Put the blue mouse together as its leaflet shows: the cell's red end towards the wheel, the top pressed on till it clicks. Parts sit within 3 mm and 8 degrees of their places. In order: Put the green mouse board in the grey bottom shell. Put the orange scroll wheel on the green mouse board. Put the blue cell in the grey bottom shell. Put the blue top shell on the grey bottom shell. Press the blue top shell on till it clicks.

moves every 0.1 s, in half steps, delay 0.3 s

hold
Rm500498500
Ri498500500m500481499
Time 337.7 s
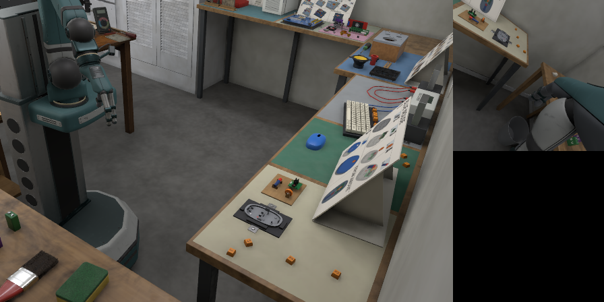C532 R424634505500600501555500416096t515488623i521606624m504606625e357555598

Ri496500500m500456485
Ri495500500m501445462
Rm502459456
Ri498500500m502483469
hold
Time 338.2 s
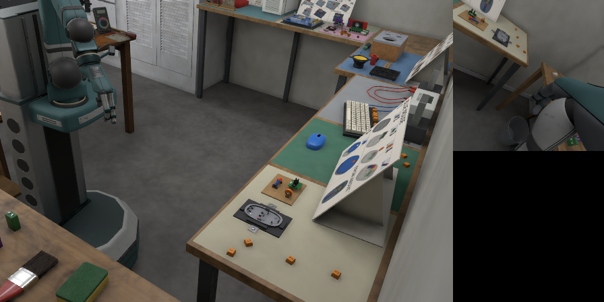C532 R424633505500600501555500416080t515488623i517606624m504561609e357555598

Rm500499494
Rm500500496
Rm500500497 B502500500
B508500500
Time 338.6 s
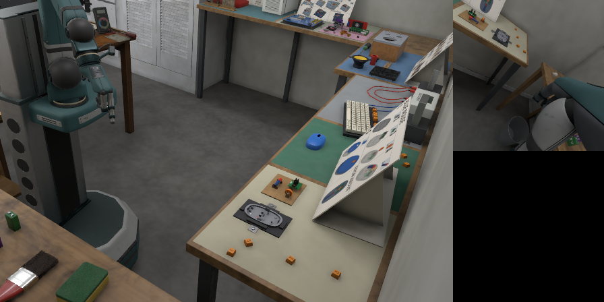C532 R424633505500600501555500416072t515488623i516605624m506544578e357555598

B516500499
B525500498
B533500498
B540500498
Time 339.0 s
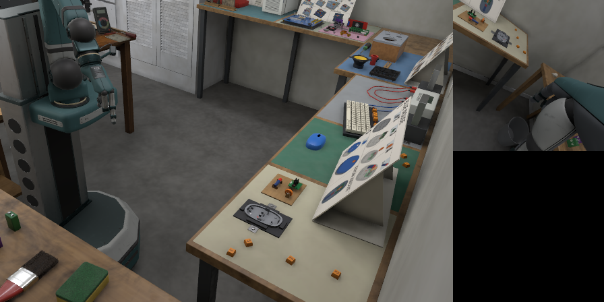C532 R427633504501600500555500416072t515488623i516605624m506544575e361555596

B546500498
B552500497
B557500496
B562500496
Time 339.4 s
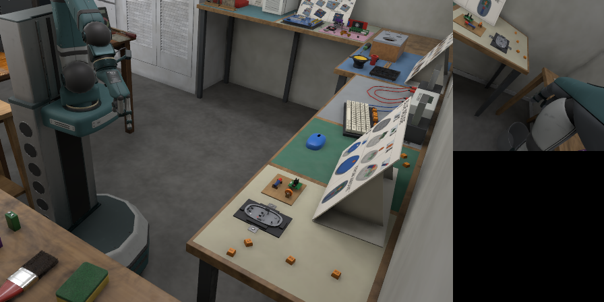C532 R442633497501600500554500416072t515488623i516605624m506544575e376555590

B566500496
B568500496
B570500496
B571500496
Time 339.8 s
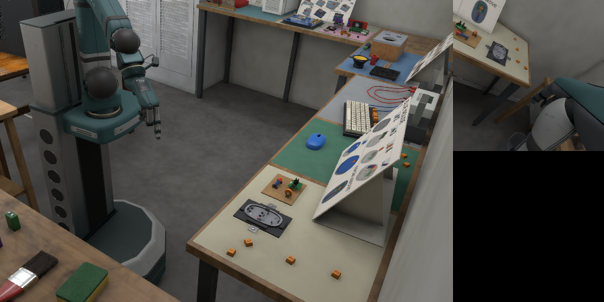C532 R466633486500600501554500416072t515488623i516605624m506544575e401555579

B571500496
B569500496
B566500496
B563500496
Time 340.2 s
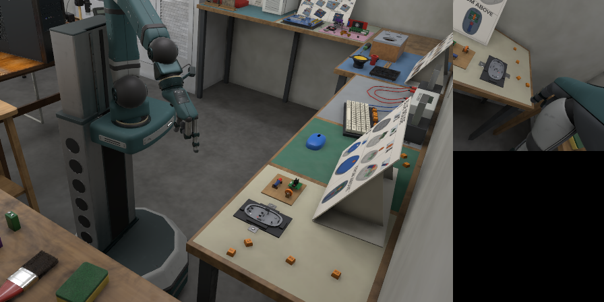C532 R493634473500600501553500415072t515488623i516605624m506544575e429555567

B559500497
B555500497
B549500497
B542500497
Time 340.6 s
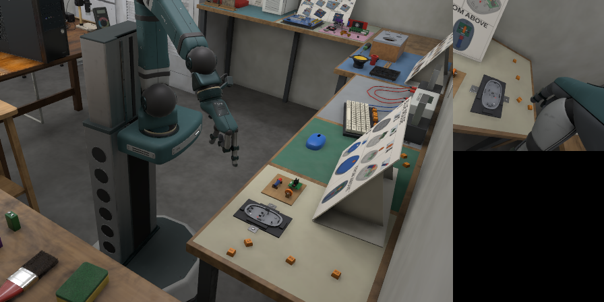C532 R517634461500600501552500414072t515488623i516605624m506544575e454555555

B535500498
B528500499
B520500499
B511500499
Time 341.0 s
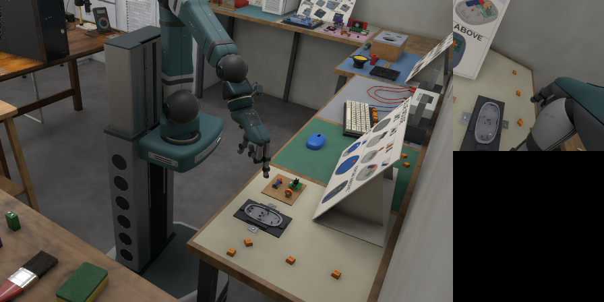C532 R534634452500600501551500414072t515488623i516605624m506544575e472555547

hold
B500500497
B500500491
B500500483
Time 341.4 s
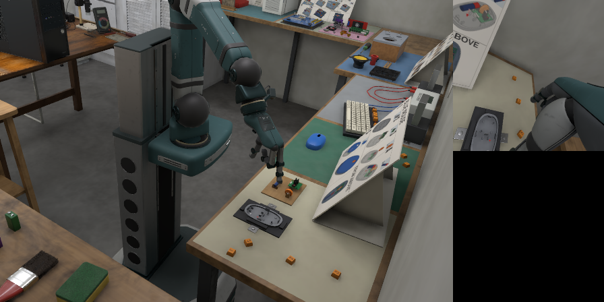C532 R539634449500600501551500414072t515488623i516605624m506544575e477555545

B500500476
B500500470
R498500499 B500500464
B500500458
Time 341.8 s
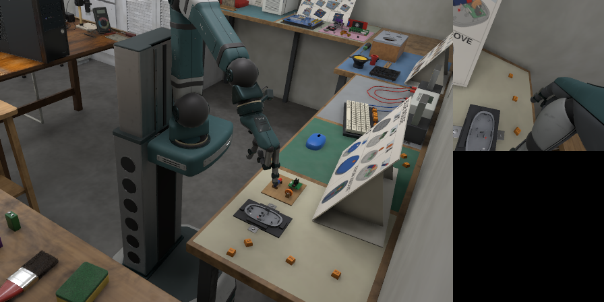C532 R534633446500600500547500412072t515488623i516605624m506544575e477555544

B500500452
B500500446
B500500441
B500500437
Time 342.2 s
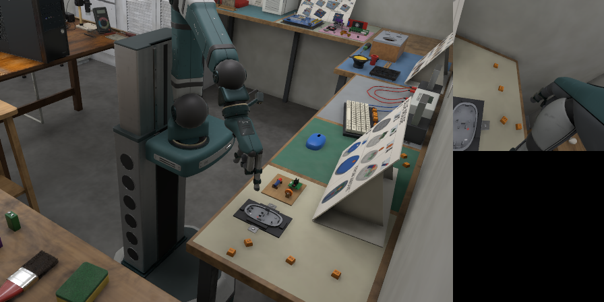C532 R522633439500600500535500406072t515488623i516605624m506544575e478555544

B500500432
B500500429
R498500499 B500500426
B500500423
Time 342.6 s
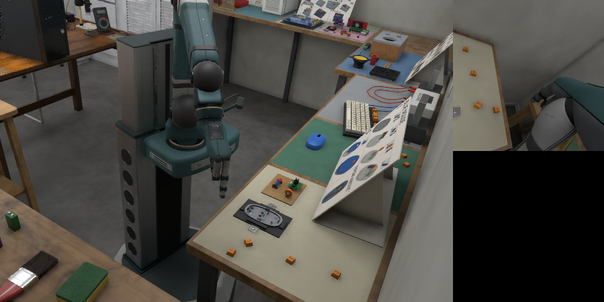C532 R503633431500600500517500401072t515488623i516605624m506544575e480555542

B500500420
B500500418
B500500416
B500500416
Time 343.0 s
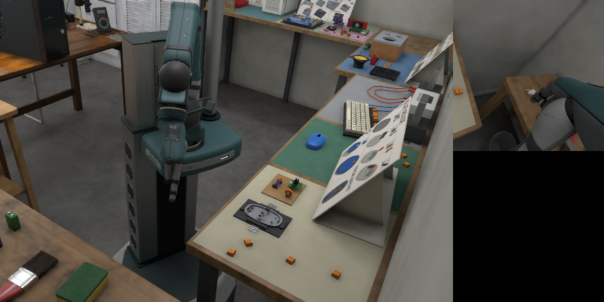C532 R478633427500600500493500400072t515488623i516605624m506544575e481555540

B500500415
B500500415
B501500416
B501500418
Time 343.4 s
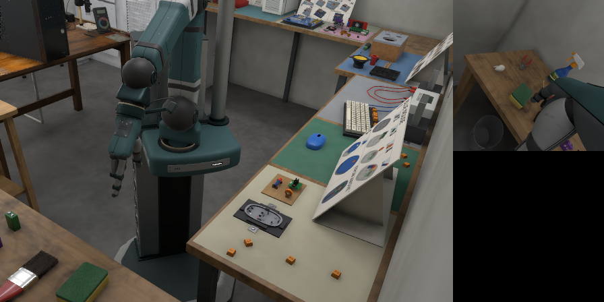C532 R450633429501600500468500405072t515488623i516605624m506544575e481555538

B500500419
B500500422
B500500424
B500500428
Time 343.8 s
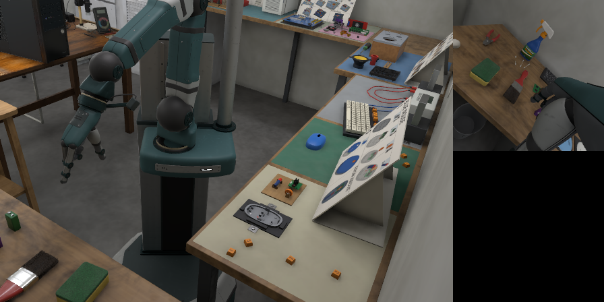C532 R424634438501600500445500416072t515488623i516605624m506544575e482555536

B500500432
B500500436
R500500500 B500500441
B500500445
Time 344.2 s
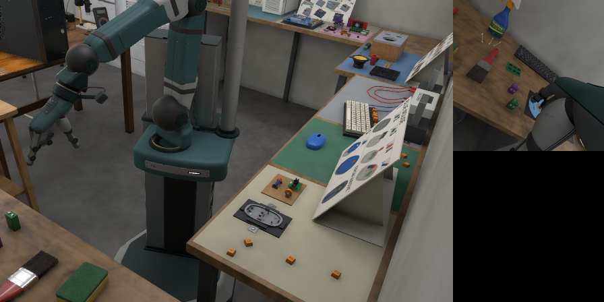C532 R403633451501600500428500430072t515488623i516605624m506544575e481555534

B500500451
B500500457
R500500500 B500500462
B500500468
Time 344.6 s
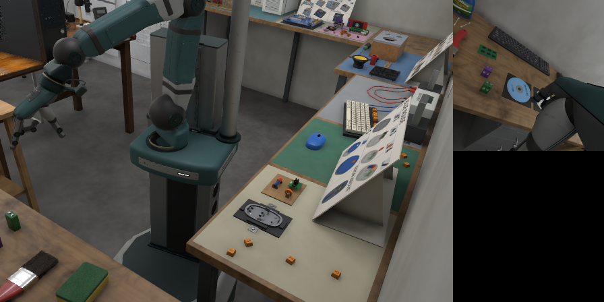C532 R390634464501600500418500443072t515488623i516605624m506544575e481555532

B500500475
B500500482
R500500500 B500500488
R501500498
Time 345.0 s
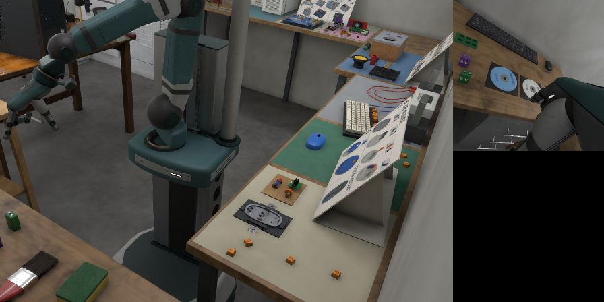C532 R383634473500600500412500452072t515488623i516605624m506544575e480555531

B497500499
B490500500
R500498503 B481500500
B473500501
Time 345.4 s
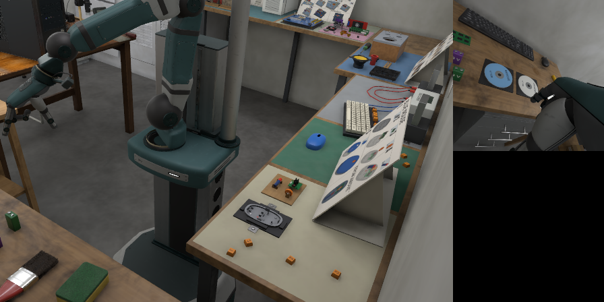C532 R382634475501600500411500454072t515488623i516605624m506544575e480555532

B465500501
B458500500
B451500500
B445500500
